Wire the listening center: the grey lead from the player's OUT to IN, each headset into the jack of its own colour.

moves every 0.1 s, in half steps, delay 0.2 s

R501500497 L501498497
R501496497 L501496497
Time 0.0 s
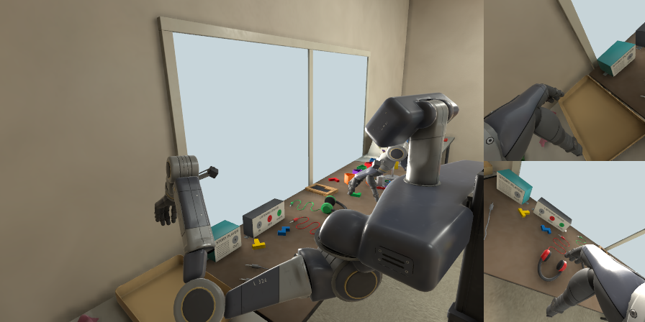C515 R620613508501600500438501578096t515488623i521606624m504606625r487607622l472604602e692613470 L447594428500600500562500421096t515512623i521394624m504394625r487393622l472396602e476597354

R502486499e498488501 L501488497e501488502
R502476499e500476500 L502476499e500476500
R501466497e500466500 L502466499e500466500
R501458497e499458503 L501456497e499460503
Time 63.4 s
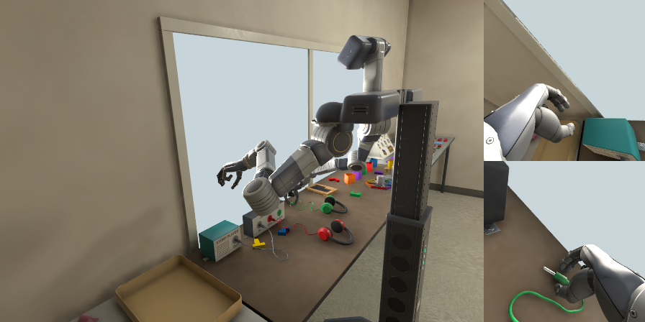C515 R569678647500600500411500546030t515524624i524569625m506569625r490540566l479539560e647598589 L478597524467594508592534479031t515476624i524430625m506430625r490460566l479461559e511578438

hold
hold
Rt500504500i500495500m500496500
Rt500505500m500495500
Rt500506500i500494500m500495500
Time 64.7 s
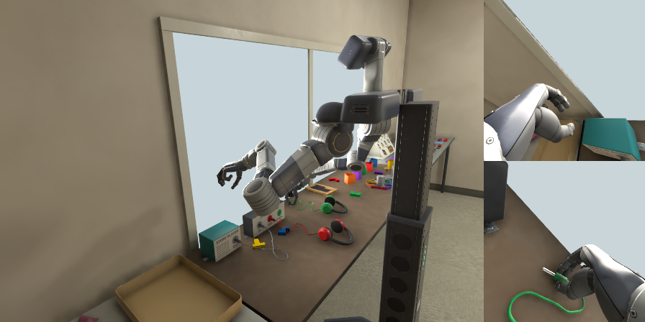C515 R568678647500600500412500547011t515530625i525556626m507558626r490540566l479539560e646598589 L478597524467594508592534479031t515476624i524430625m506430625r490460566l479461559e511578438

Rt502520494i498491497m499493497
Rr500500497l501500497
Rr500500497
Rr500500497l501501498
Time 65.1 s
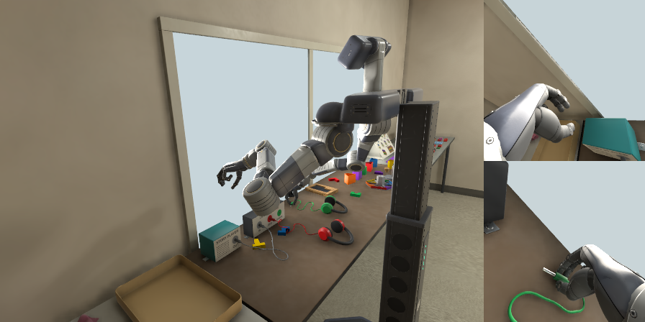C515 R569678647500600500412500547010t515532624i524556626m506558625r490540564l479539557e647598589 L478597524467594508592534479031t515476624i524430625m506430625r490460566l479461559e511578438

Rr500500497l500500498
hold
R503498497t502518494r500501497l500500498
R506480493
R506454489500504500500
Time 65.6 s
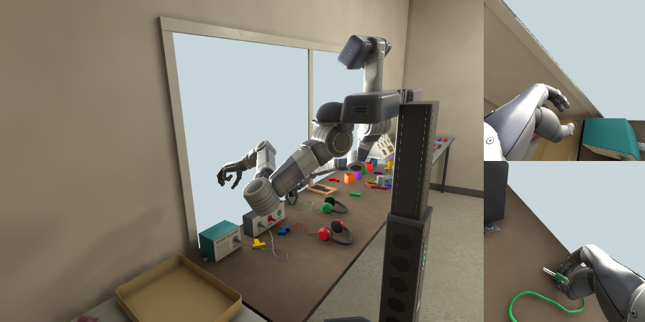C515 R569678647500600500412500547010t515532624i524556626m506558625r490540560l479539554e647598589 L478597524467594508592534479031t515476624i524430625m506430625r490460566l479461559e511578438

R506430472498514496500t502517494m500492496r500501498l500501499
R506418452496522495500
R505428444496530495500
R502446441495536493500r500501499l500501499
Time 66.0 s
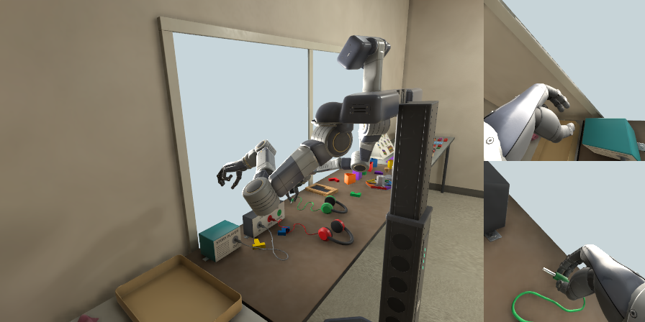C515 R570667643502600499415502553010t515532624i524556626m506558625r490541557l478540552e656600586 L478597524467594508592534479031t515476624i524430625m506430625r490460566l479461559e511578438

R499464438493536494500e499520470
R497474441493536494500
R499480440493536494500
R501484439493538494500
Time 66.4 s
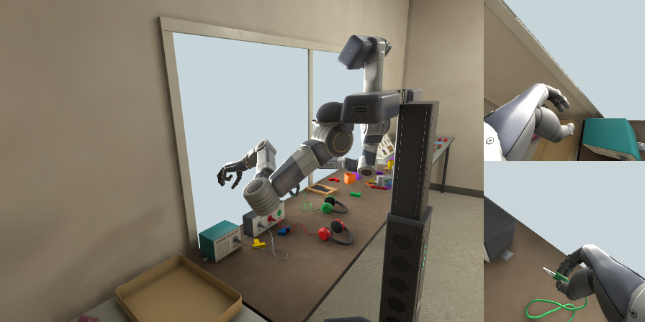C515 R570657631504600496429506570010t515532624i524556626m507558625r490542556l478541551e657604580 L478597524467594508592534479031t515476624i524430625m506430625r490460566l479461559e511578438

R501490439493536494500
R499492438492536497500
R499494440492536497500
R500498442492536497500
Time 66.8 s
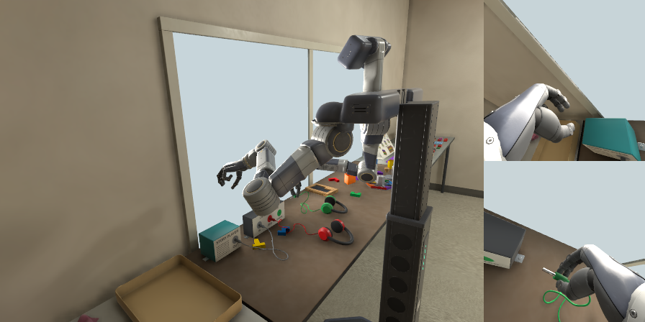C515 R570654618506599490452512587010t515532624i524556626m507558625r490542556l478541551e654609572 L478597524467594508592534479031t515476624i524430625m506430625r490460566l479461559e511578438

R499500440492536497500e480508489
R501500439493536499500e481506490
R502500441491536499500
R502502441491536499500
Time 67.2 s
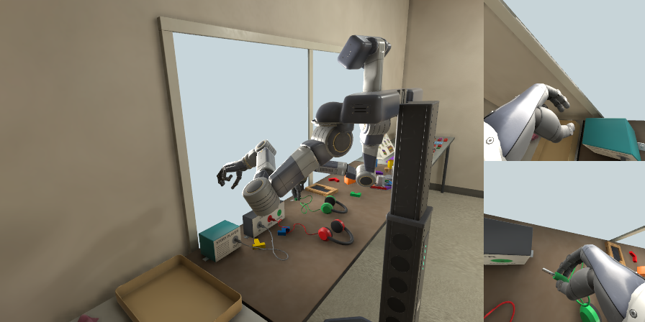C515 R570653605504598483479518596010t515532624i524556626m507558625r490542556l478541551e650612567 L478597524467594508592534479031t515476624i524430625m506430625r490460566l479461559e511578438

R502504441491536499500
R502504441492536501500
R501506439492534501500
R502506441492534501500
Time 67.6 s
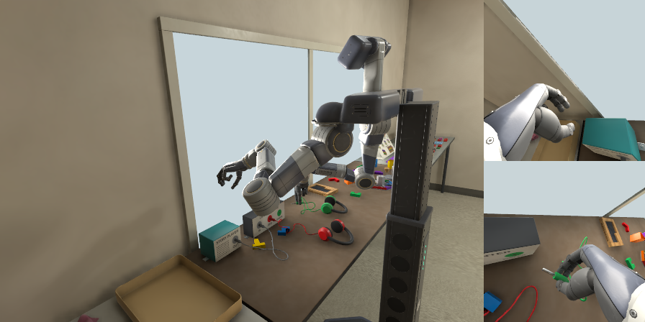C515 R570653591498597477506523597010t515532624i524556626m507558625r490542556l478541551e646613563 L478597524467594508592534479031t515476624i524430625m506430625r490460566l479461559e511578438

R504508440492536501500
R504510440493536503500
R503510445493532503500
R502510452494528502500
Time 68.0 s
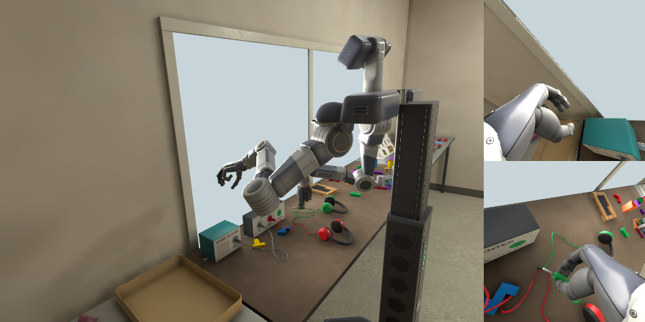C515 R570655578490596473531529590010t515532624i524556626m507558625r490542556l478541551e643615558 L478597524467594508592534479031t515476624i524430625m506430625r490460566l479461559e511578438

R503508464496522502500
R502504480496514502500
R503502490
hold
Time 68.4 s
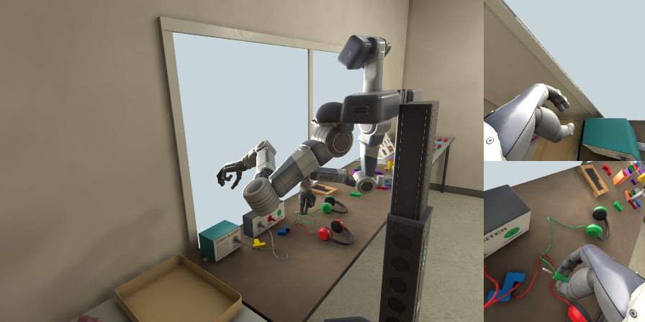C515 R570657567482594472550533580010t515532624i524556626m507558625r490542556l478541551e642616554 L478597524467594508592534479031t515476624i524430625m506430625r490460566l479461559e511578438

Rt503517495i498490496r499501499
hold
hold
hold
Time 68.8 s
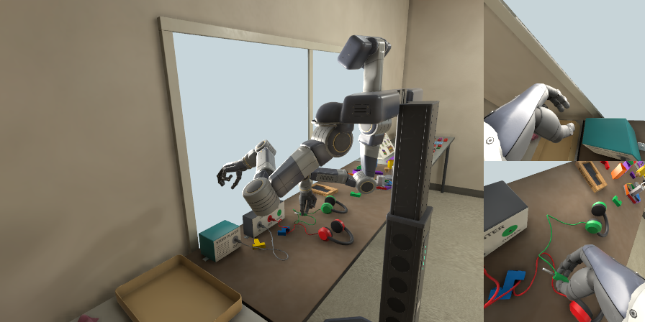C515 R570657566482594471552534579010t515532624i524556626m507558625r490542556l478541551e642616554 L478597524467594508592534479031t515476624i524430625m506430625r490460566l479461559e511578438

R503500501
R503500503
hold
R502498499
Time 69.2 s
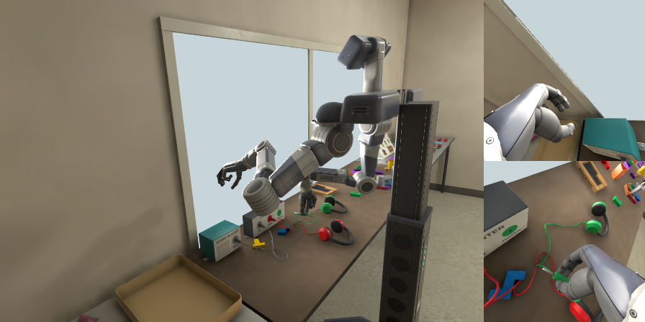C515 R570658566482594471551534579010t515532624i524556626m507557625r490543556l478541551e642616554 L478597524467594508592534479031t515476624i524430625m506430625r490460566l479461559e511578438

hold
hold
R492508512500506500500
R479518528500514500500
R463528543500518500500
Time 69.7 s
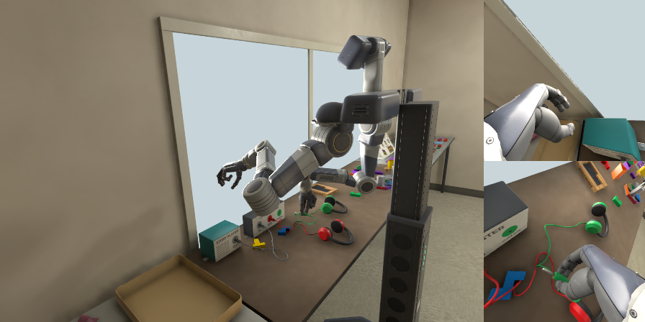C515 R570657566482594471551534579010t515532624i524556626m507557625r490543556l478541551e642616554 L478597524467594508592534479031t515476624i524430625m506430625r490460566l479461559e511578438

R453534554500522500500e452478556
R450530557501520502500e446474554
R453522554501516502500
R464512538
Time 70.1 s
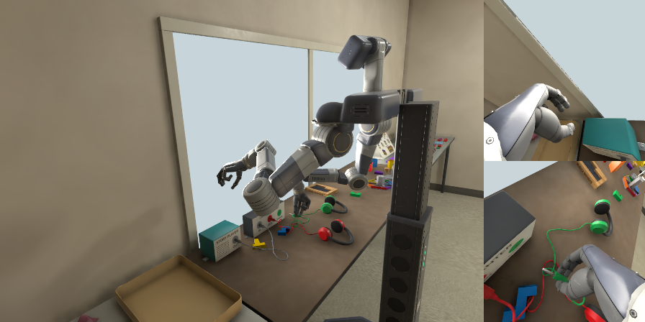C515 R562664575478594474562534571010t515532624i524556626m507557625r490543556l478541551e634612564 L478597524467594508592534479031t515476624i524430625m506430625r490460566l479461559e511578438

R477502524501504502500
R487500516
R490500513
R490498513
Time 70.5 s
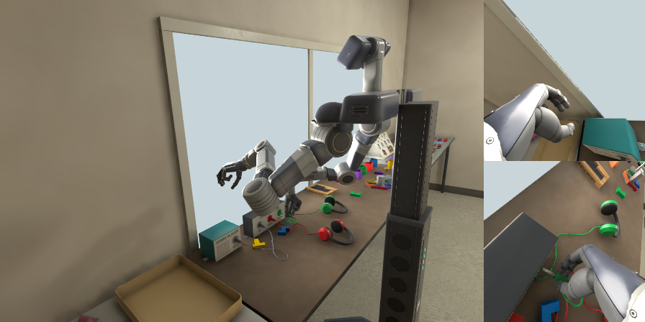C515 R552667584476594476567534566010t515532624i524556626m507557625r490543556l478541551e624608570 L478597524467594508592534479031t515476624i524430625m506430625r490460566l479461559e511578438

R492498512
R496498506
hold
hold
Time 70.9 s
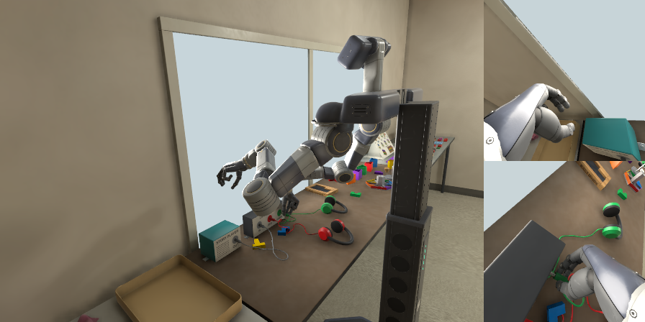C515 R550667587476594476567534566010t515532624i524556625m507557625r490543556l478541551e622606572 L478597524467594508592534479031t515476624i524430625m506430625r490460566l479461559e511578438

hold
hold
R496498506
R489498511
R490498513
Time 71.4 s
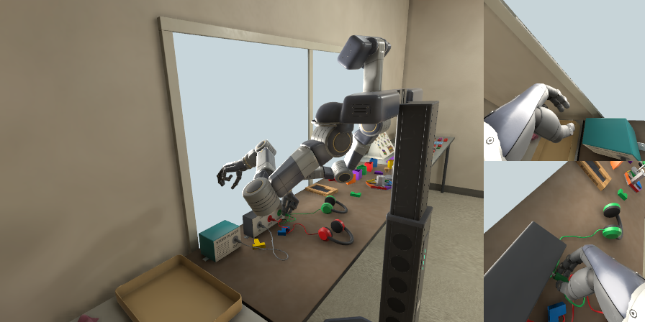C515 R550667587475594476567534566010t515532624i524556625m507557625r490543556l478541551e622606572 L478597524467594508592534479031t515476624i524430625m506430625r490460566l479461559e511578438

R490498513
R489496511
R493496509501500502500t506518494m499493497
hold
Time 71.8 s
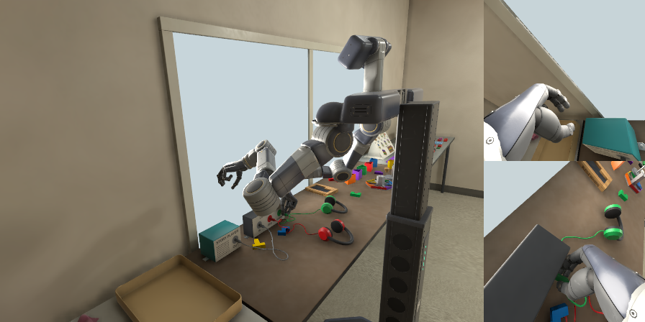C515 R548667589476594476567534566009t513532624i524556625m506557624r490543556l478541551e619605573 L479597523467594508592534479031t515476624i524430625m506430625r490460566l479461559e511578438

R499498503
Rt505514496i499493498m500495498
R501498502t502505499i500498499m500498499
R503498501t500499500i500501500m500501500
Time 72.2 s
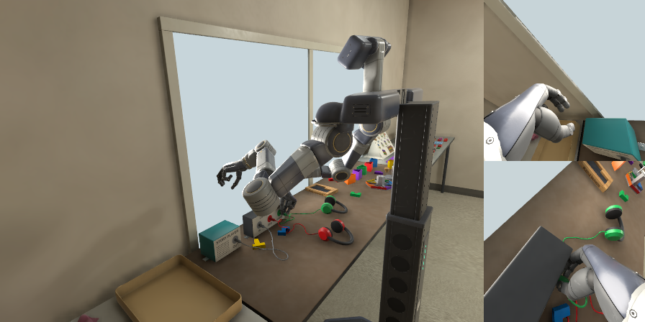C515 R548667589476594476567534566009t513532624i524556625m506557625r490543556l478541551e619604573 L478597524467594508592534479031t515476624i524430625m506430625r490460566l479461559e511578438

Rt500498500i500502500m500502500
R504500498t500497500i500503500m500503500
R508502488t500496500i500504500m500504500
R515502479t501497500i500506500m500505500r500498504l501499504
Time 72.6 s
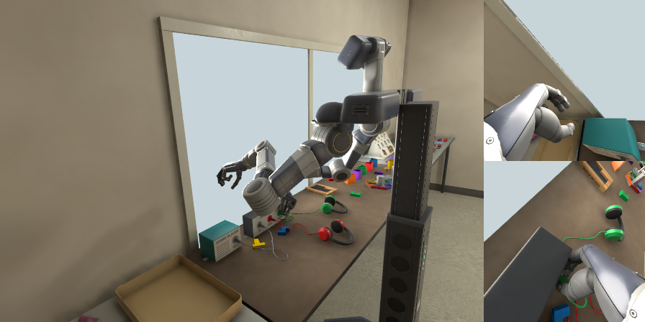C515 R548667589476594476567534566013t513530625i524557626m506559625r490543556l478541551e619605573 L478597524467594508592534479031t515476624i524430625m506430625r490460566l479461559e511578438

R513500484t502500500i500505500r500499503l500499503
Rt502502500r500498506l501498506
Rr500499504l500500503
Rl500500503
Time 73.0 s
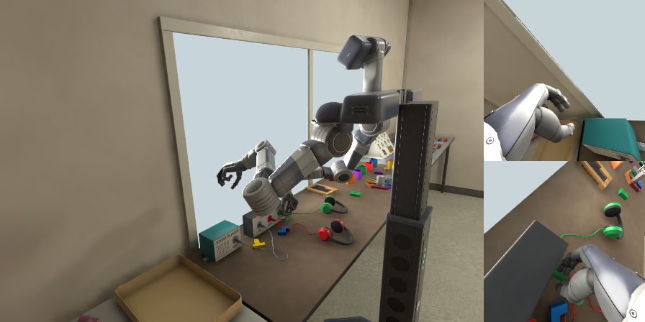C515 R549667586475594476567534566022t514527625i524563626m506564625r490541559l478541554e621606571 L478597524467594508592534479031t515476624i524430625m506430625r490460566l479461559e511578438

Rt500505500i500495500m500497501r500500504l501499503
Rt500506500i500494500m500496501l501499503
Rt500506500i500494500m500495500
Rt500505500i500494500m500494500
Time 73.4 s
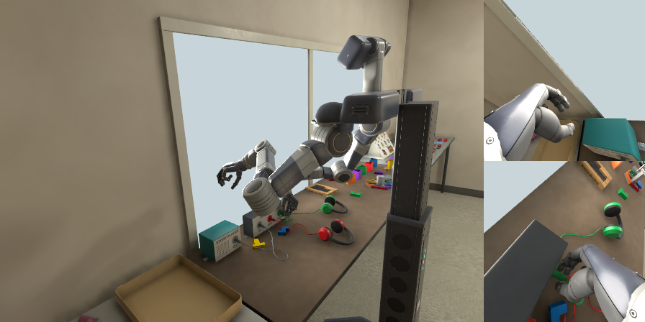C515 R549667586476594476567534566017t515531625i524562626m506563626r490540564l478539559e621606571 L478597524467594508592534479031t515476624i524430625m506430625r490460566l479461559e511578438

Rt500500499i500499500m500494500
Rt500500499i499499499m500495500
Rt500504499i499496499m500499499
Rt502522493i498488496m500493496r500500499l500500498
